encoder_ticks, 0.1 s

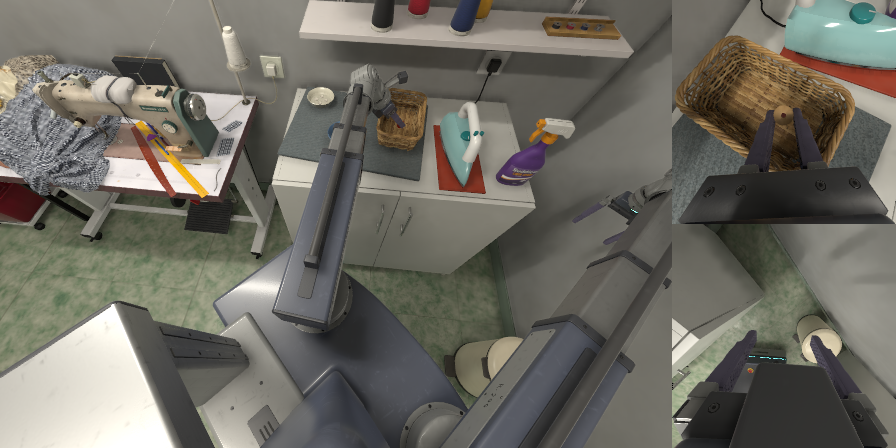R joints 0 150 192 0 -90 0, 793 -169 30, 0 0 -100, 0 -100 0, 80. L joints 38 65 95 34 -69 118, 634 469 83, 60 -19 -78, -30 -95 0, 25. Torso joints 579. Camera 2 50 710, 30 36 -88, 77 -64 0
2048,150,192,2048,1023,2048,80,2481,65,95,2434,1259,3391,25,579

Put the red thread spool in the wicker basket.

2048,150,192,2048,1023,2048,80,2451,73,103,2336,1226,3446,0,579
